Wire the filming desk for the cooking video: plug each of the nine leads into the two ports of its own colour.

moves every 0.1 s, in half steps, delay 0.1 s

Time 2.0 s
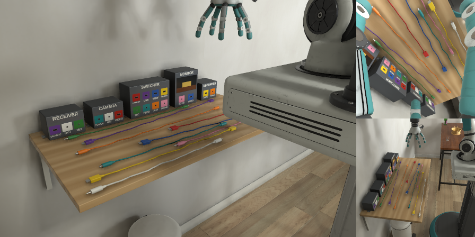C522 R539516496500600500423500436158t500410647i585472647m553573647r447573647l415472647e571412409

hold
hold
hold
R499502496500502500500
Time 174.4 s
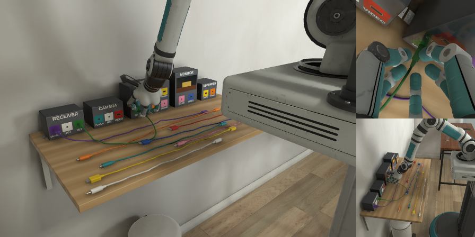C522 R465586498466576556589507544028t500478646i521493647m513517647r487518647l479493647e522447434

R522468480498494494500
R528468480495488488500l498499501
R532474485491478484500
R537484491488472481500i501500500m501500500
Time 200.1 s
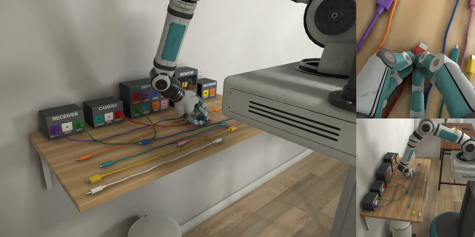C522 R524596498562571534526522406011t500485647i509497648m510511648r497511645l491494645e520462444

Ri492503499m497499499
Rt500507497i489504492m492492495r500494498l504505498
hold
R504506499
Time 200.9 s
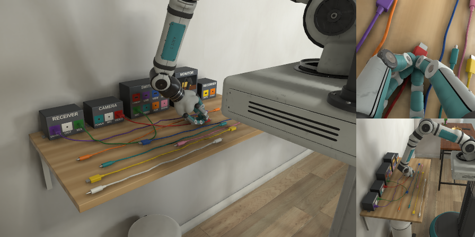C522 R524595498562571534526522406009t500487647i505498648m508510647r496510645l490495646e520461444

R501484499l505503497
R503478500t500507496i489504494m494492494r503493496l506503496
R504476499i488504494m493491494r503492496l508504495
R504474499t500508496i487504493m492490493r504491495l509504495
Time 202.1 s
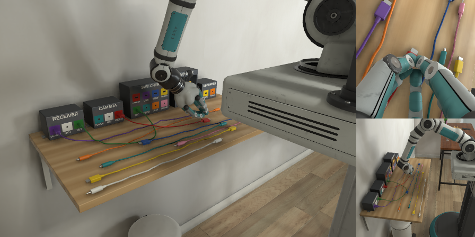C522 R524588498562571534526522406009t500490649i507499649m506511652r492512647l488497646e523455442

Rt500507496i491501497m494487494r504495498l506501498
R501500499t500502496i496500499m497492496r502498498l503500499
R497500497t500495497i507498499m505504499r499503499l496498500
R496498496t500490497i515496497m508508496r497507500l492497500
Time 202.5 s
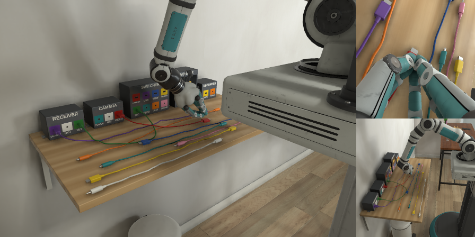C522 R524588498562571534526522406007t500488649i506498650m503509651r491510646l489496646e523455442

R493498493t500491498i518495499m509510497r497507500l492498500
R492498491i512497498m506506496
R491498490
R492498491
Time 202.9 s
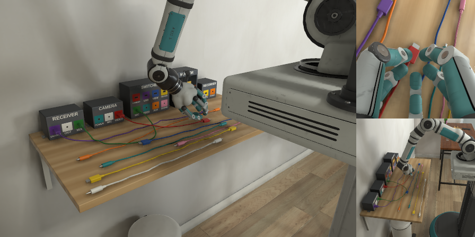C522 R522588496562571534526522406025t500479646i520494648m510517647r488517646l481494646e522455441

R492498491
R492498491m501500500
R491498490t500501500i499499499m502500500
R492500491
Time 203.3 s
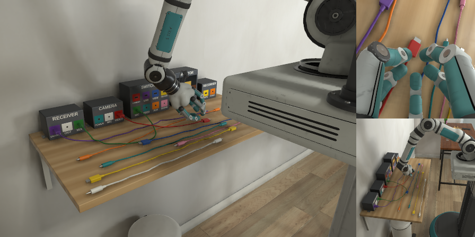C522 R520588494562571534526522406026t500478646i521494647m511517646r488517646l480494646e520455439

R493500493i500499500m501500500
R496498493
R499498496
hold
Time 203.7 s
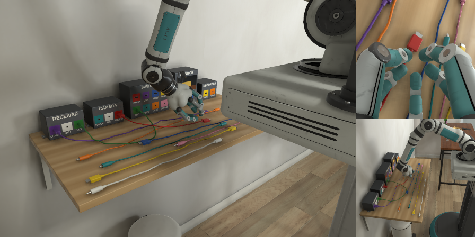C522 R518588492562571534526522406026t500479646i520493647m512517646r488517646l480494646e519456438

hold
R508500503
R516504509
R524508518500498500500
R530512522
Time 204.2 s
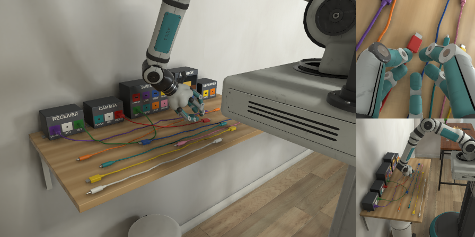C522 R519588493562571534526522406026t500479646i520493647m512517646r488517646l480494646e520456439

R530514522500498500500
R524514518
R516516509
R508514503
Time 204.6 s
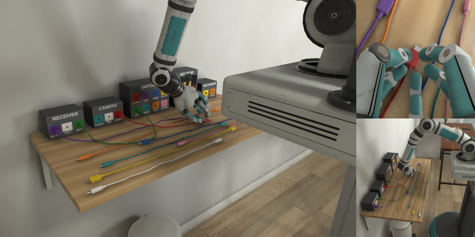C522 R524592498562571534527521406026t500479646i520493647m512517646r488517646l480494646e522458443

R506510500
R504508499t500501500i498501500m499499500r500499500l501500500
R501508499t500504501i495502500m497496500r502497501l504501501
R501508499500498500500l503502501
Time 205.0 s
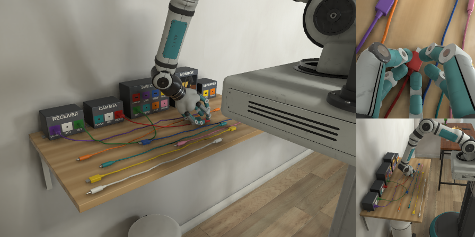C522 R525594499562571535528522406025t500479646i520493647m512517646r489516645l482493646e521460444

R501508499t500505500i495502500m497496500r500497501l502502501
R501508499t500506500i495502500m497496500r500496501l503503501
R501506499t500506500i495502500m497496500r500497501l502503501
R501506499t500505500i494502500m497496500r499497502l502503501
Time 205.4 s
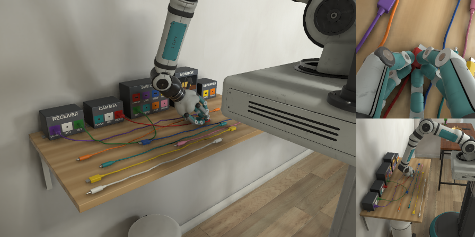C522 R524595498561571535528522407013t500485647i515495647m509512647r494512645l489494646e521461444

R503508497t500505499i494502499m496495499r496500501l498502500
R502508496t500502499i493502500m495495499
Ri492503501m494494499
Ri492503500m493493500l497502501
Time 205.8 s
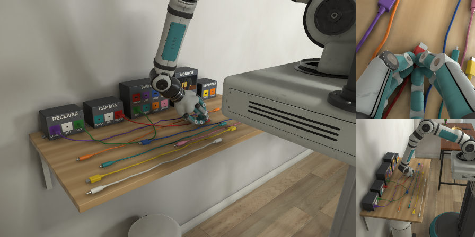C522 R524596498561571535528522407010t500487648i510497648m509510648r496511645l490494646e520461444

Ri491504498m492492499
Ri495503498m492492498
Rm492492496
Rt500510495i486507493m489489492r502494497l506505496
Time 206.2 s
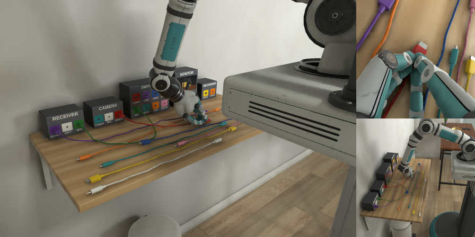C522 R524595498562570535528522407009t500485648i508495651m508507652r494511645l489494646e520461443

R504506502
R504502502
R504500502m489489492
R506496500i487506493m488488491r502495497l506504496
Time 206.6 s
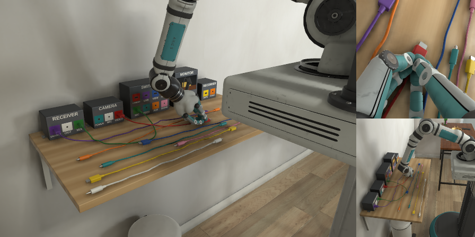C522 R524595498562570535528522407007t500487648i506496650m508507651r495510645l490495646e520461443

R504490499t500509495i486506492m488486491r503493496l508504496
R503484500t500510495i485506492m488485490r504492495l509504495
R503480500t500511494i485506491m488483489r505491494l510505494
R503476497i484506490m488482488r506490493l511505493
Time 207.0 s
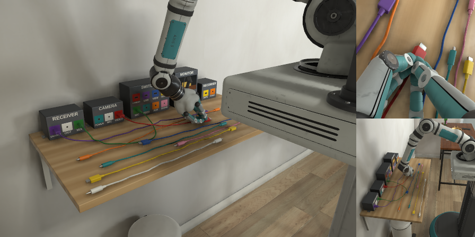C522 R524593498561571535528522407007t500488647i504498649m505509651r494510645l490495646e521459443

R503474497t500512493i483506489m487480487r507489492l512506492
R503474500t500513492i482507489m486479486r507488491l513506491
R503482500t500514492i481507488m486478485r508487491l514506491
Rt500514492i480507487m485477484r509486490l515507490
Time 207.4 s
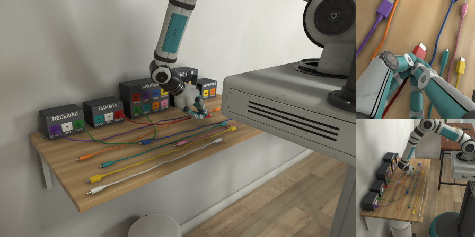C522 R524588498561571535528522407006t500488647i502499649m505509651r494510645l490495645e522455442

Rt500515491i479507486m484476483r509485489l516507489
Rt500516490i478507485m483475481r510484488l517507488
Rt500516490i477508484m482473480r511483487l518507487
Rt500517489i476508483m482472479r512482486l519508486
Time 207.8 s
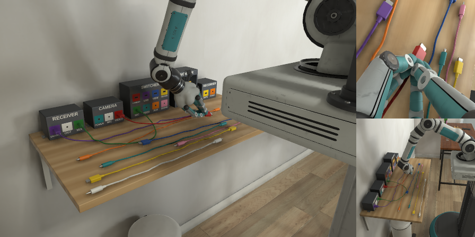C522 R524588498561571535528522407006t500489647i501499648m504509651r494510645l490496645e523455441

Rt500518489i475508482m481471478r512481485l520508485
Rt500518488i474508481m481470477r513481484l521508484
Rt500519487i473509480m480469475r514480483l522509483
Rt500520487i472509479m479468474r514479482l523509482
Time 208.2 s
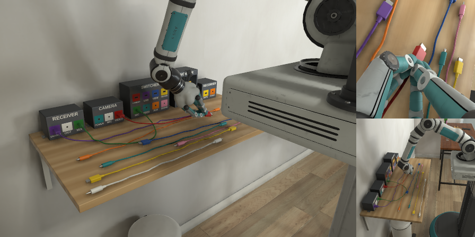C522 R524588498561571535528522407005t500489647i501500648m504509651r494510645l491496645e523455441

Rt500520486i472509478m478467473r515478481l524510481
Rt500521486i471509477m478466472r516477480l525510480
Rt500522485i470509476m478465470r516477479l526510479
Ri469509475m477464469r517476478l527511478
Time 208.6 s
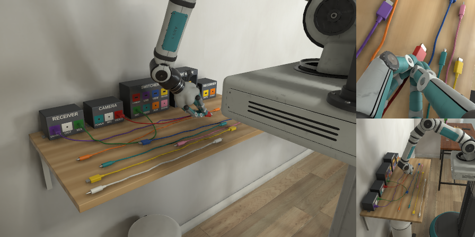C522 R524588498561571535528522407005t500490646i499501647m503509651r494510645l490496645e523455441

Rt500503500i501499500m497491496r498502501l497501501
R500496500t500504500
R499490499500498500500t500505500m496491496
R493482498497492500500t500508498
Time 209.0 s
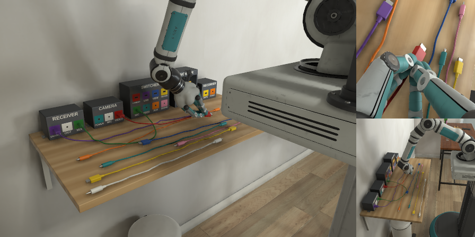C522 R524588498561571535528522407008t500489648i500501647m504510652r492511646l488496646e523455441

R488478495496484498500t500509498
R482476492496478498500t500510498
R489484494497484497500t500514496i495501497m494487494r504496497l505501497
R496494498499494499500t500510494i498500499r505494497l506502497
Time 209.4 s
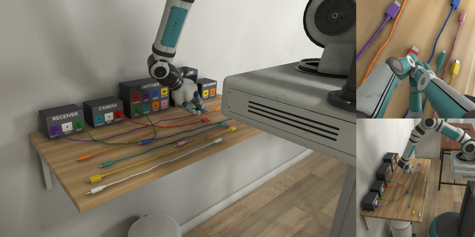C522 R521584497558571540539519410009t500490650i500501647m504511652r490512647l486496647e523451438

Rt500509494i498499499m495487494l506501498
Rt500508494r504495498
Ri497499499r505495497
Rr504495497
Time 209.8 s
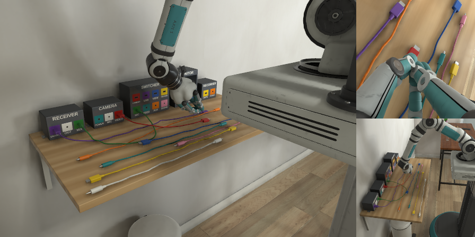C522 R520583497558571541541518411008t500490650i499501647m504511652r491511647l488496647e523450438

R501500499m496487494l505502497
R500502497500502500500t500508496i498499499m496488495r504496498
R499504493501504501500t500501497i503498502m501494497r501500499l500500499
R498506489503506503500t500492497i517493504m507502496r498505499l494499500
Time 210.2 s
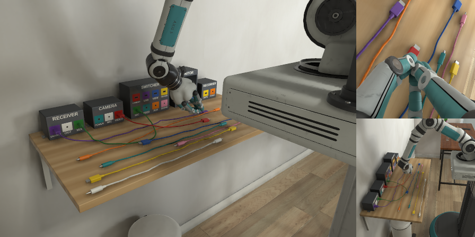C522 R520583497558571540541518410008t500489650i500501647m505511652r491510647l488496646e522451438

R495512486504508502500t500487499i519493501m510507495r496507500l492498500
R494514484504508502500t500492498i520493501m508507495
R495512486501508501500i512497499
R496508490501506501500i505499499m502503500
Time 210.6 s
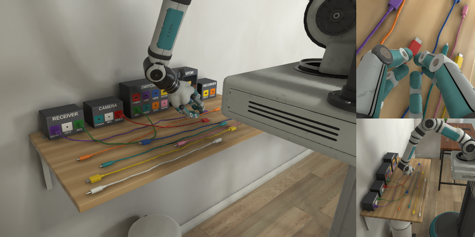C522 R518586494559570539536521409024t500478648i513495648m512514647r488516647l482494646e520453437

R498506494
R500502497501502501500i501500499m499501500
Rt500501500i502500500
hold
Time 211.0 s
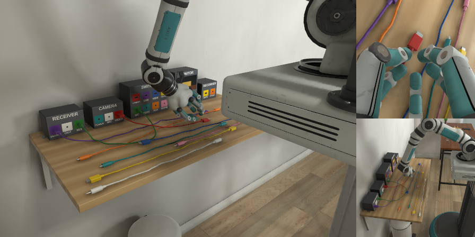C522 R517588492560571538533522408028t500478647i518494647m514517647r487517647l480494646e519454437

hold
R510502505m499500500
R515506511
R526510520
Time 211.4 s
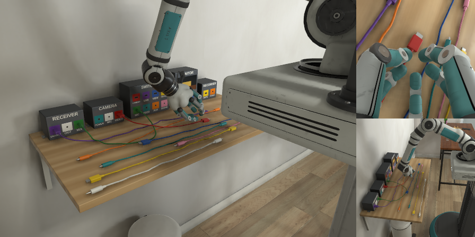C522 R518588493560571538532522408027t500479647i519494647m513517647r487517647l480494646e519454437

R533514525499502501500
R531516523
R524514518
R515514511
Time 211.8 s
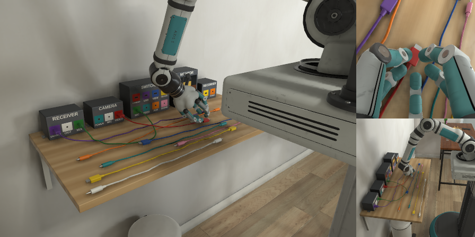C522 R524591498560571537531521407027t500479647i519494647m513517647r487517647l480494646e521456442

R510516505
R506514500
R503508500t500503500i498501500m499499500r501498500l501500500
R503508500t500506500i495502500m497496500r501496501l503502501
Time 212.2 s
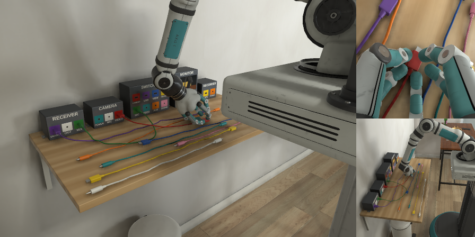C522 R525594499560571537531522408025t500479647i519494647m513517647r490516646l482493645e522459443

R503508500i494502500r501496501
R501508499t500506500i494502500m497496500r500496501l501502502
R501508499t500506500i494502500m497496500r501496501l502502502
R503506497t500506499i494502499m497496500r500496501l501503501
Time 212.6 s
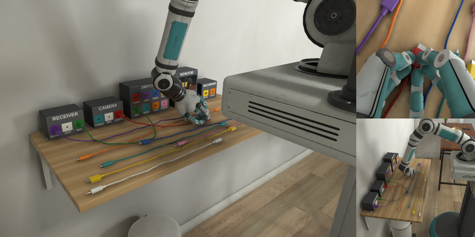C522 R524595499560571537531522408013t500486647i513496647m510513647r495512646l488494645e521460444

R503506497t500501499i494502499m496495500r497500501l497501501
R503508497i493502501m496495499
R502510496i493502502
Rt500502499i492503500m498499498
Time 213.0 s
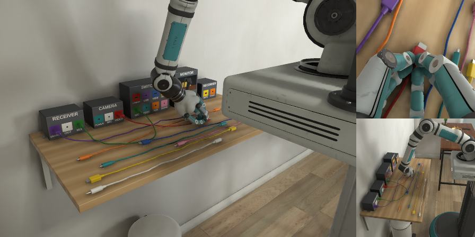C522 R524596499560571537531522408010t500485647i509497649m509510648r496510645l490493645e521460444

Ri493503497m496497497r497499500l497503501
Rt500508496i489504492m492491494r501494497l504505498
hold
hold
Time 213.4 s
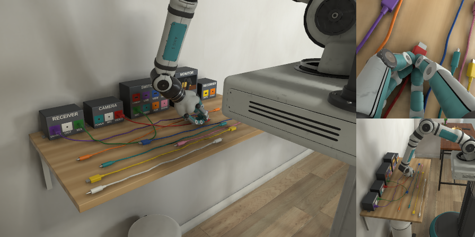C522 R524596499560571537531522408009t500486647i507497650m509510648r496510645l490494645e520461444

hold
hold
R503504497
R503502497
R503498497
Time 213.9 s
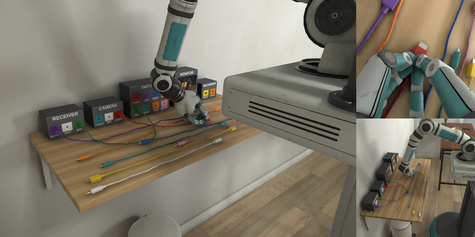C522 R524596499560571537531522408008t500486647i506497649m509509647r496509645l490494645e520461443

R503494497
R503488497
R501484499t500507496i490504494m492491494r503493496l505504496
R503478500t500508496i488504493m492490493r504492495l506504495
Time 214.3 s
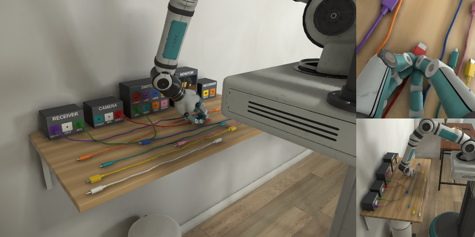C522 R524594498560571537531522408008t500487647i505498648m507509647r495509645l490495645e521459443

R503476500t500509495i487505492m491489492r505491495l508505495
R503474500i486505491m491488491r505490494l509505494
R503474500t500510494i485505490m490487490r506489493l510505493
R503482500t500511494i484506490m489486490r507488492l511506493
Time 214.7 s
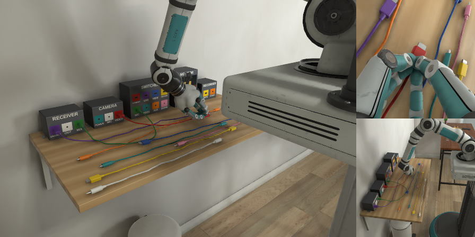C522 R524589498560571537531522408007t500488646i504498648m507509647r495509645l490495645e522456442

Ri483506489m489485489r507488491l512506492
Rt500512493i482506488m488484488r508487490l513507491
Rt500513492i481507486m488483486r509486489l514507490
R501498499i480507486m487482486r509485489l515508490
R499492499500498500500t500514492i479507485m486481485r510484488l516508489
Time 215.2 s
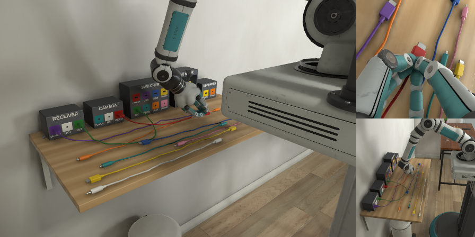C522 R524588498560571537531522408006t500488646i503498648m507509647r495509645l490494645e523454441

R496486498500496500500t500515491i478508484m486480484r511483487l517508488
R490480495500488500500i477508483m485480483r511482486l518509487
R483476493500480500500t500516490i476508482m484479482r512481485l519509486
R476474492500470500500t500517489i475508480m484478480r513481483l520509484
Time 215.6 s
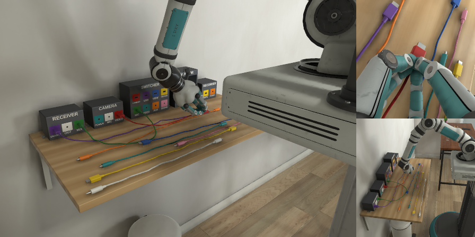C522 R522585498558571540535522409006t500489646i503499647m507509647r495509645l490494645e523452439

R469472490501462501500t500518488i474509479m483477479r513480482l521510483
R465474488501458501500r514479482l522510483
R464478487501456501500t500519487i472509477m482476477r514478481l523511482
R465482488501456501500
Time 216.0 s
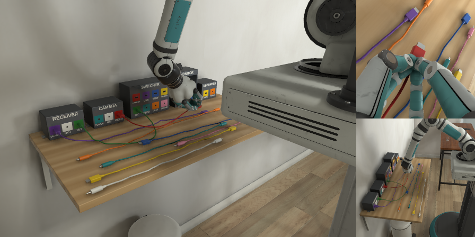C522 R515580496545571554558522422005t500489646i503499647m506508647r495509645l490494645e524445433

R465484491501458501500
R464484492501458501500
R461486492500456500500
R459486490500454500500
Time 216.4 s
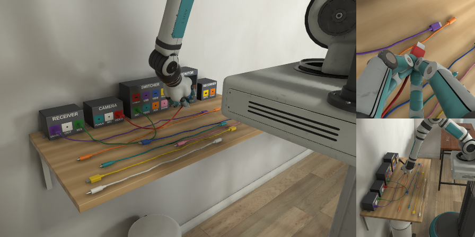C522 R506577494525571566580523445005t500489646i502499647m506508647r495509645l490494645e525440428

R459488490501454501500
R459488493500456503500
R462488496500456503500
R462490496500456503500t500521485i469510473m480473473r516476477l526512478
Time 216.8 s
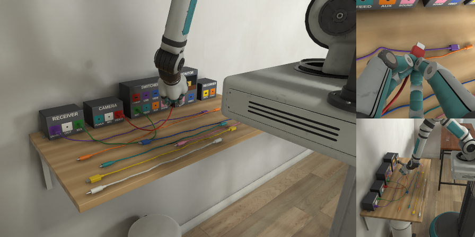C522 R496574492502571571594523475005t500489646i502499647m506508647r495509645l490494645e527436425

R458490497500456503500t500524483i466511468m478471469r518473473l529513474
R457492500501456501500t500521485i470510473m480473473r516476477l526512478
R459494502501458501500t500524483i467511469m478471469r518473473l529513474
R459496505500458503500t500526480i464512464m477468465r519471469l532514470
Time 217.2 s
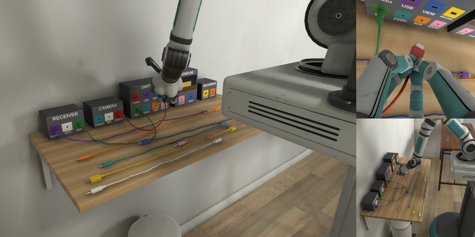C522 R486572492478570568597524506005t500489645i502499647m507508647r496509645l490494645e530434426

R456496507500458503500
R458498510499464501500
R461502513499470501500
R469504514500480503500
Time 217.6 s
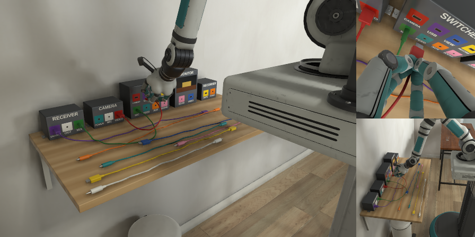C522 R475572493459570558591525534004t500490645i501500647m507508647r496509645l490495645e532435430

R479504513501488501500t500523483i467511469m478471469r517473473l529512474
R488500511500494500500t500518488i473509478m482476477r514478481l523510482
R494500505i474509478r513478481
R498500504
